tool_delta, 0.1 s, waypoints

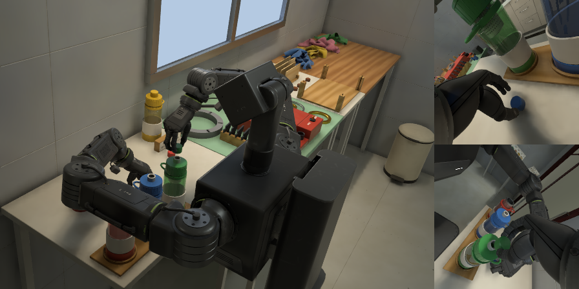R -26 692 1118, -1 100 1, -62 1 -79, 22, tips 13 22 104, 20 57 105, 5 58 105, -8 36 47, -18 35 43. L -131 890 1153, 0 100 0, -95 0 -32, 38, tips 13 -14 104, 19 -65 106, 5 -65 105, -9 -34 55, -18 -33 50. Base. Camera 1736, 7 51 86, 99 -13 0

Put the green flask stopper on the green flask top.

R506502504500501497486t502516495i498492498m500494497r500500500l500500500 L499499500500500500499t500500500i500501500m500500500r500500500l500500500 B500500500
